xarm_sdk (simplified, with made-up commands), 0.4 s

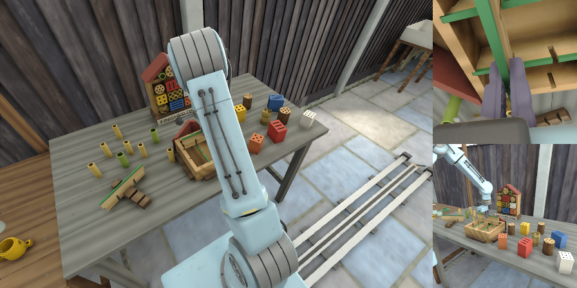R 557 -134 118, 0 0 -100, -100 -1 0, 5. Base. Camera 7 143 716, 57 -35 -74, -53 -85 0
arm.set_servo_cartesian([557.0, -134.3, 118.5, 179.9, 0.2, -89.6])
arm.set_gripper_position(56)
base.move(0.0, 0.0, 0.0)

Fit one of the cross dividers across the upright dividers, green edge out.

arm.set_servo_cartesian([557.3, -134.4, 113.6, 180.0, 0.2, -89.6])
arm.set_gripper_position(0)
